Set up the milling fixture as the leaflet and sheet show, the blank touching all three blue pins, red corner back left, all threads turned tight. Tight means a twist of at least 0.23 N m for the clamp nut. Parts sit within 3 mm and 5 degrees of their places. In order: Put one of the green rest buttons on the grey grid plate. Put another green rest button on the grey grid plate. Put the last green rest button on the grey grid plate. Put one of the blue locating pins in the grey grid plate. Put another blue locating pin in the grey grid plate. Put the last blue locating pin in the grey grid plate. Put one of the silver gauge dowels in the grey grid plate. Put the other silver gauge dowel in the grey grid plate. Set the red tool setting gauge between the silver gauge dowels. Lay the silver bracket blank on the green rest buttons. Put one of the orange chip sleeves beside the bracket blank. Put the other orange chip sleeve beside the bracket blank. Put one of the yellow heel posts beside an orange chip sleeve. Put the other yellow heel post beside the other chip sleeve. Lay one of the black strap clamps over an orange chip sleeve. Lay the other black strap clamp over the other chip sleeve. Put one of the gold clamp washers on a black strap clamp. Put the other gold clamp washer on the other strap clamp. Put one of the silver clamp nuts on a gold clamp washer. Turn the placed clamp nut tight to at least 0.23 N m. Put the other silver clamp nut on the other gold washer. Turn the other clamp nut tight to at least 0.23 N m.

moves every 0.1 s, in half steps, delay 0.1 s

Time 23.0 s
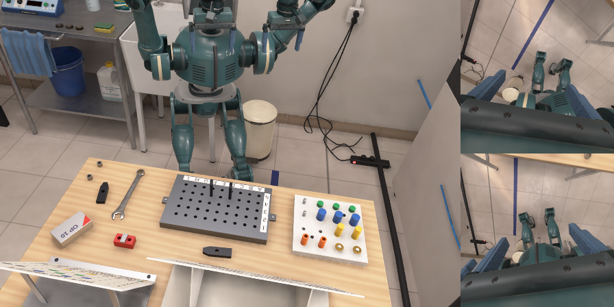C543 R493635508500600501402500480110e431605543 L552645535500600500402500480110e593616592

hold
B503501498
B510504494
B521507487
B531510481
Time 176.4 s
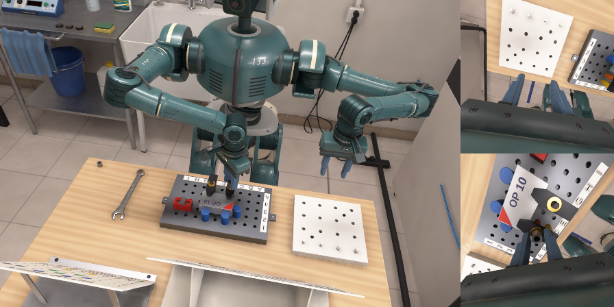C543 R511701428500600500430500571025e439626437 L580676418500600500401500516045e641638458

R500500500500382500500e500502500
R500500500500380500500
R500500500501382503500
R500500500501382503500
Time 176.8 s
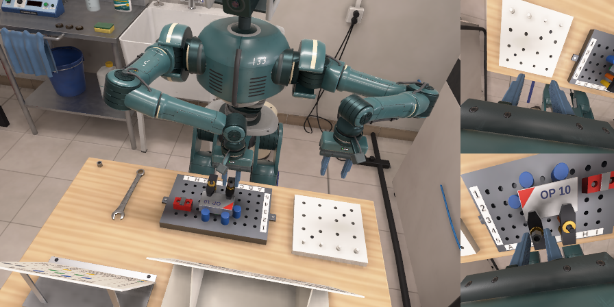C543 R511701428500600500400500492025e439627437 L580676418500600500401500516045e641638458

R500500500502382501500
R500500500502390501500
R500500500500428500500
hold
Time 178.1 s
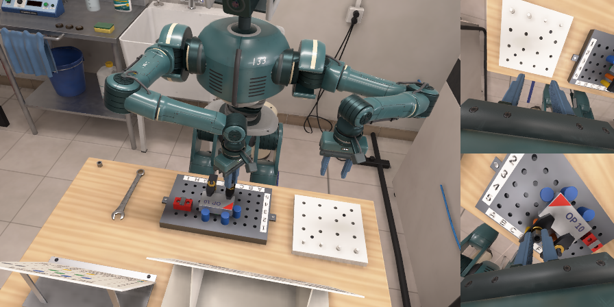C543 R512701428500600500428500431016e438629437 L580676418500600500401500516045e641638458

R500500500498618499500
R500500500498620499500
R498500499498618499500
R498500499498620499500
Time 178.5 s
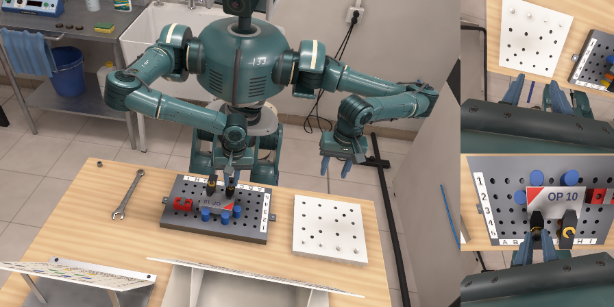C543 R512701428500600500401500516016e439627437 L580676418500600500401500516045e641638458

R498500499498618499500e502488501
R498500499498620499500
R498500499498618499500
R498500499498620499500
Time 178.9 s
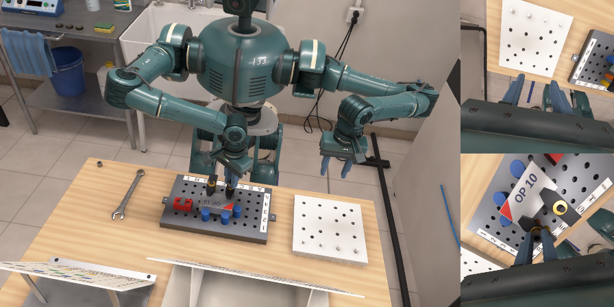C543 R512702428500600500440500580016e440625437 L580676418500600500401500516045e641638458

R497500501498620499500e503486502
R497500501497618501500
R497500501497618501500
R497500501498618499500
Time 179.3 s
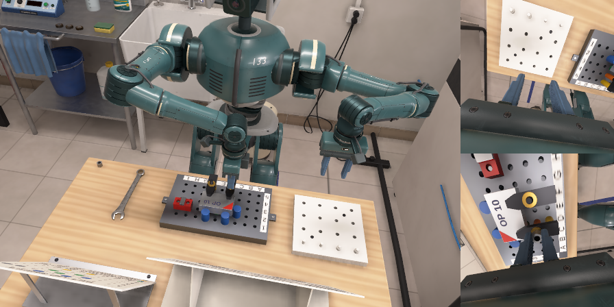C543 R512702428500600500523500597016e440623437 L580676418500600500401500516045e641638458

R497500501498620499500
R497500501500618500500e506484502
R499500502500620500500
R499500502500618500500
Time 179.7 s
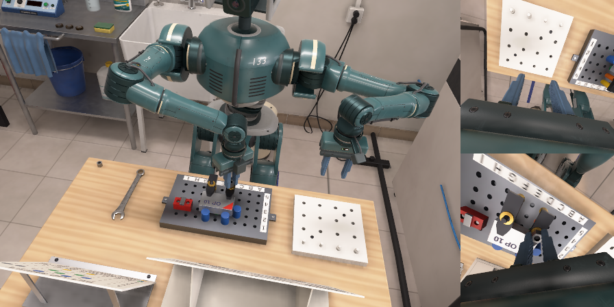C543 R512702428500600500589500545016e441621437 L580676418500600500401500516045e641638458

R499500502500618500500
R499500502498618499500
R499500502498618499500e509480504
R499500502500618500500
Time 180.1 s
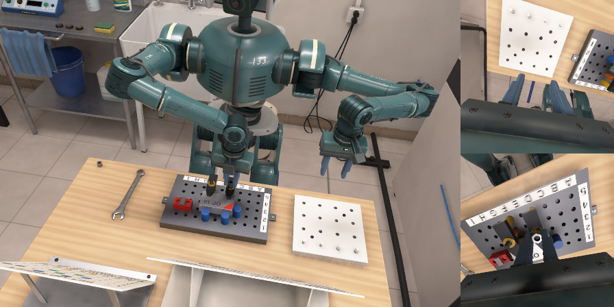C543 R512702428500600500587500451016e442617438 L580676418500600500401500516045e641638458

R499500502500620500500
R499500502500594500500
R500500500500546500500
hold
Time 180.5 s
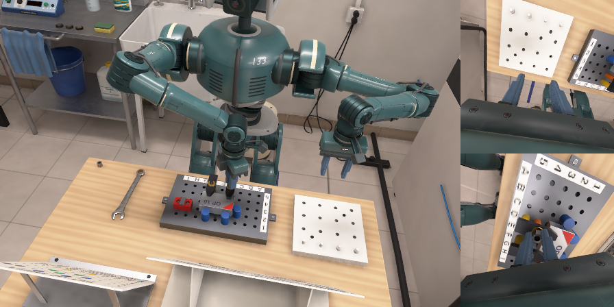C543 R512702428500600500535500407016e444614438 L580676418500600500401500516045e641638458

hold
R500500500500500500510
R500500500500500500509
hold
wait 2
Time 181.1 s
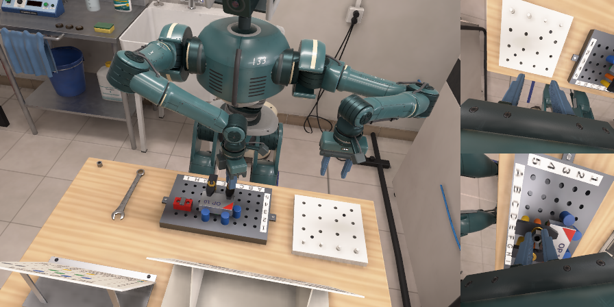C543 R512702428500600500530501405018e444614438 L580676418500600500401500516045e641638458

hold
R500500500500492500500
R500500500500452500500
R500500500500408500500
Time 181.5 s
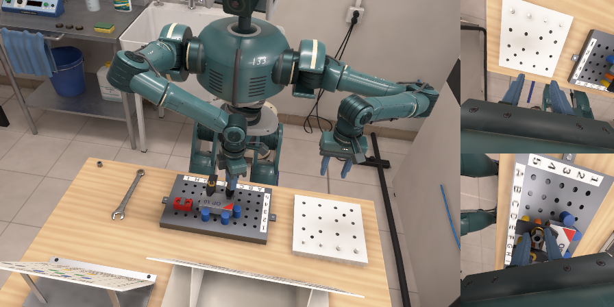C543 R512702428500600500532501405025e444614438 L580676418500600500401500516045e641638458

R500500500500386500500
R500500500500382500500
R500500500502380501500e497510498
R500500500502382501500
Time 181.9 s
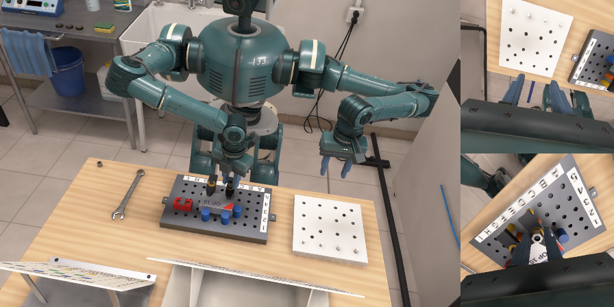C543 R511702428500600500589500454025e442618438 L580676418500600500401500516045e641638458

R500500500499380502500
R500500500500382500500
R500500500502382501500
R500500500500382500500
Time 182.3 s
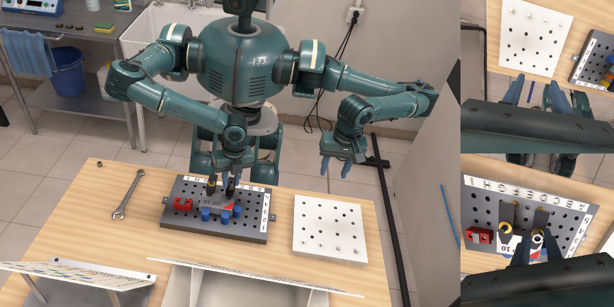C543 R512702428500600500593500538025e441621437 L580676418500600500401500516045e641638458

R500500500500380500500
R499502502502382501500e498508499
R500500500502382501500
R501500498500382500500
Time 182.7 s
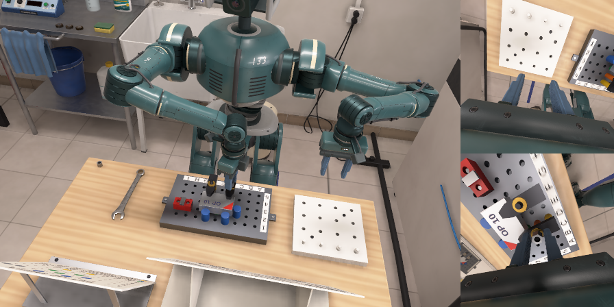C543 R511702428500600500531500595025e440623437 L580676418500600500401500516045e641638458

R501500498500382500500
R500500500502382501500
R500500500502380501500e500504500
R500500500502380501500
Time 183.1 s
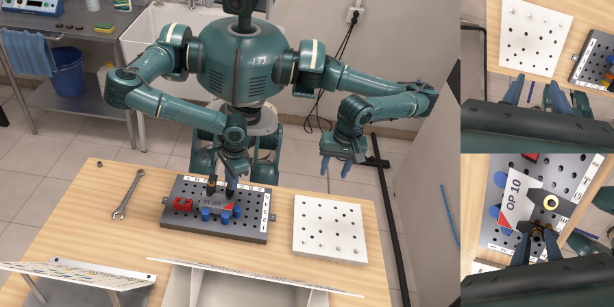C543 R511702428500600500447500585025e439626437 L580676418500600500401500516045e641638458

R499500502500382500500
R500500500500382500500
R500500500502382501500
R500500500501382503500e501504498
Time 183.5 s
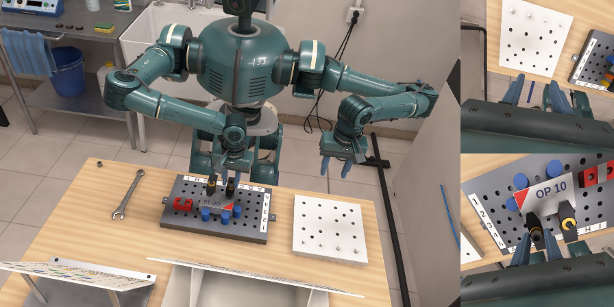C543 R511702428500600500401500513025e439627437 L580676418500600500401500516045e641639458

R500500500500382500500
R500500500500390500500
R500500500502430501500
hold
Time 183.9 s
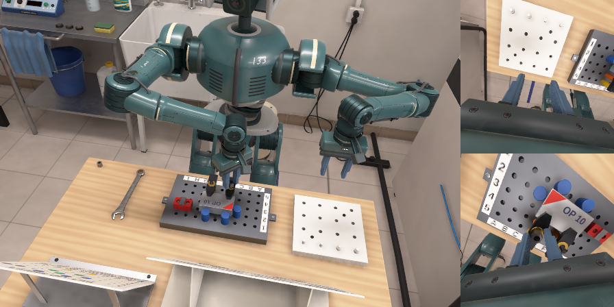C543 R511702428500600500429500429025e438629437 L580676418500600500401500516045e641638458

R500500500500496500500
hold
hold
R500502500500500500475
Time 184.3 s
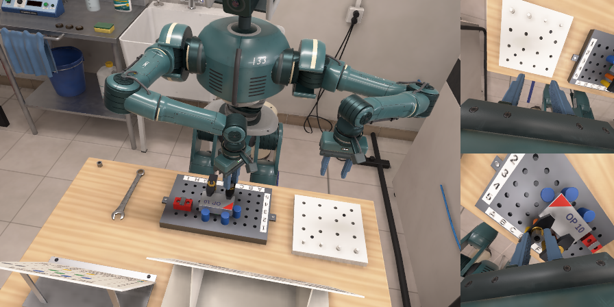C543 R511702428500600500433500426025e438629437 L580676418500600500401500516045e641638458

hold
R500500500
hold
R500500500500508500500
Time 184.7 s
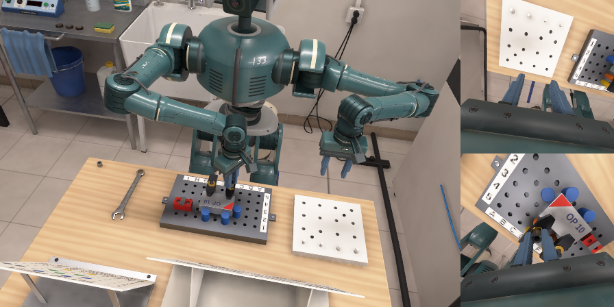C543 R512702428500600500433500426016e438629437 L580676418500600500401500516045e641638458

R500500500500550500500e504490501
R500500500500592500500
R500500500498614499500
R500500500498618499500
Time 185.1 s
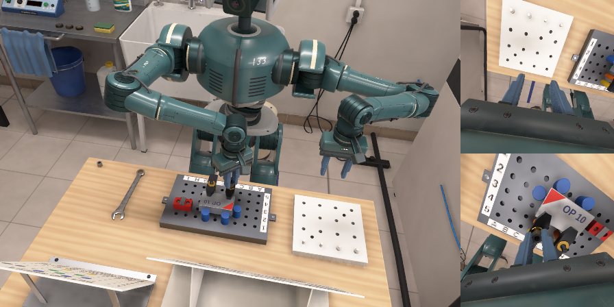C543 R512702428500600501407500462016e439627437 L580676418500600500401500516045e641638458

R498500499498620499500
R498500499500618500500
R498500499500618500500e504488501
R498500499497618501500
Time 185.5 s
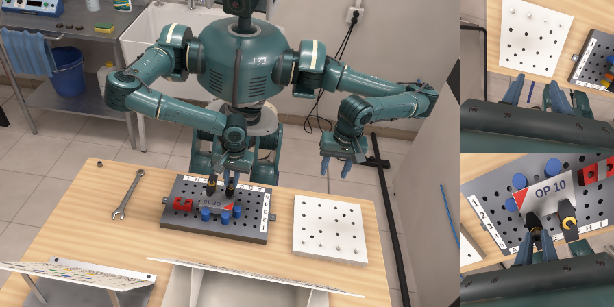C543 R512702428500600501407500537016e439627437 L580676418500600500401500516045e641638458

R498500499497620501500
R498500499498618499500
R497500501498620499500
R497500501498618499500e503486502
